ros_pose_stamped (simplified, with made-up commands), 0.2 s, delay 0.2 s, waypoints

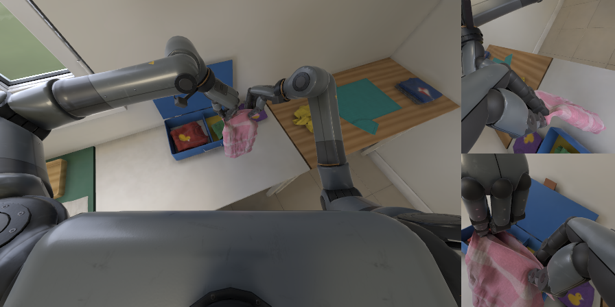R 508 -70 342, -12 30 -95, 83 56 7, 0, tips 17 39 123, 24 52 125, 6 51 124, -13 48 121. L 471 19 365, 16 5 -99, 9 99 7, 0, tips 15 -43 123, 24 -53 126, 6 -47 124, -13 -47 121. Base. Head 0 63. Camera 113 1 780, 45 0 -89, 0 -100 0
right_pose: {position: {x: 0.5081, y: -0.0695, z: 0.3416}, orientation: {x: -0.457, y: -0.874, z: -0.106, w: 0.124}}
right_gripper: {position: 0.0000}
right_thumb: {thumb_x: 0.0167, thumb_y: 0.0394, thumb_z: 0.1225}
right_index: {index_x: 0.0239, index_y: 0.0524, index_z: 0.1251}
right_middle: {middle_x: 0.0056, middle_y: 0.0511, middle_z: 0.1244}
right_ring: {ring_x: -0.0126, ring_y: 0.0476, ring_z: 0.1214}
left_pose: {position: {x: 0.4707, y: 0.0192, z: 0.3649}, orientation: {x: 0.048, y: 0.995, z: 0.031, w: 0.079}}
left_gripper: {position: 0.0000}
left_thumb: {thumb_x: 0.0154, thumb_y: -0.0430, thumb_z: 0.1231}
left_index: {index_x: 0.0240, index_y: -0.0531, index_z: 0.1257}
left_middle: {middle_x: 0.0056, middle_y: -0.0469, middle_z: 0.1243}
left_ring: {ring_x: -0.0126, ring_y: -0.0472, ring_z: 0.1212}
base: {forward: 0.0000, left: 0.0000, turn_left: 0.000}
head: {pan: -0.002, tilt: 1.099}

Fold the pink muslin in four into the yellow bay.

right_pose: {position: {x: 0.5094, y: -0.0736, z: 0.3422}, orientation: {x: -0.458, y: -0.874, z: -0.104, w: 0.123}}
right_thumb: {thumb_x: 0.0206, thumb_y: 0.0670, thumb_z: 0.1095}
right_index: {index_x: 0.0219, index_y: 0.0329, index_z: 0.1159}
right_middle: {middle_x: 0.0056, middle_y: 0.0410, middle_z: 0.1193}
right_ring: {ring_x: -0.0129, ring_y: 0.0485, ring_z: 0.1214}
left_pose: {position: {x: 0.4712, y: 0.0211, z: 0.3644}, orientation: {x: 0.046, y: 0.995, z: 0.034, w: 0.077}}
left_thumb: {thumb_x: 0.0203, thumb_y: -0.0705, thumb_z: 0.1096}
left_index: {index_x: 0.0218, index_y: -0.0304, index_z: 0.1152}
left_middle: {middle_x: 0.0056, middle_y: -0.0380, middle_z: 0.1191}
left_ring: {ring_x: -0.0127, ring_y: -0.0479, ring_z: 0.1212}
head: {pan: -0.011, tilt: 1.096}
